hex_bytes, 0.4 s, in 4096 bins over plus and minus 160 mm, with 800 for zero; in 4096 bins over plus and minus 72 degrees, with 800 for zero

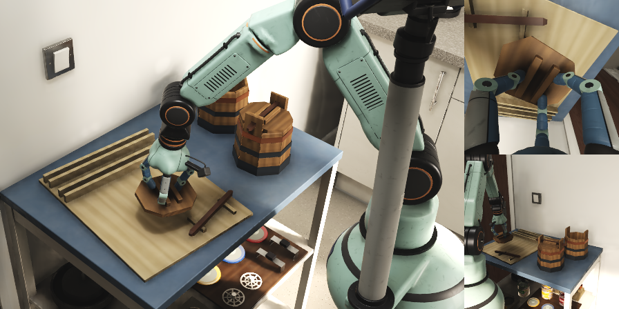R -88 961 1102, -13 99 7, -85 -7 -52, 47, tips 0 -37 147, 24 15 145, -24 15 145. Base. Camera 1079, 5 61 79, 100 -7 0

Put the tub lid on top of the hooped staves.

4FB4F561A791755961C75800800800800800800800800800800800800
